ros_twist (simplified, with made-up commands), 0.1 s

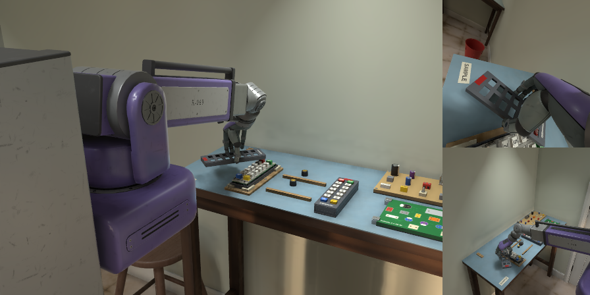R 638 138 65, -1 0 -100, 60 80 0, 52, tips 16 12 123, 21 79 123, 4 79 123, -12 79 119, -28 76 108. Base. Camera -459 -572 559, 78 53 -34, 56 -83 -3

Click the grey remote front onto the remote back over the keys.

twist: {linear: {x: 0.001, y: -0.038, z: -0.001}, angular: {x: 0.01, y: 0.00, z: -1.18}}
gripper: {position: 0.038}
thumb: {thumb_x: 0.000, thumb_y: 0.000, thumb_z: 0.000}
index: {index_x: 0.000, index_y: 0.000, index_z: 0.000}
middle: {middle_x: 0.000, middle_y: 0.000, middle_z: 0.000}
ring: {ring_x: 0.000, ring_y: 0.000, ring_z: 0.000}
little: {little_x: 0.000, little_y: 0.000, little_z: 0.000}
cmd_vel: {linear: {x: 0.000, y: 0.000}, angular: {z: 0.00}}
